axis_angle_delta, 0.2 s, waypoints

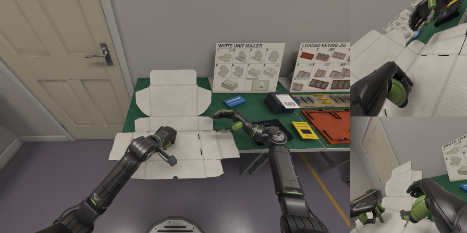R 502 -187 114, 1 95 -32, 92 12 38, 51, tips 15 14 124, 21 80 125, 4 80 126, -12 80 122, -27 82 109. L 462 13 20, 25 -14 -96, -81 51 -28, 0, tips 21 -44 80, 18 -48 125, 6 -44 74, -10 -40 66, -22 -38 59. Base. Head 0 47. Camera 101 -1 584, 68 0 -73, 0 -100 0

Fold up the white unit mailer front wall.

right position: -3.1 1.1 -0.6; rotation: -0.56 -0.81 0.18 14.2; gripper: 5.0; thumb: 0.0 0.0 0.0; index: 0.0 0.0 0.0; ring: 0.0 0.0 0.0; little: 0.0 0.0 0.0
left position: 0.1 0.0 0.0; rotation: 0.43 0.57 -0.70 3.6; thumb: 0.1 0.0 0.1; index: -0.1 -0.1 0.0; middle: 0.0 0.1 0.0; ring: 0.0 0.0 0.0; little: 0.0 0.0 0.0
base: 0.0 0.0 0.0
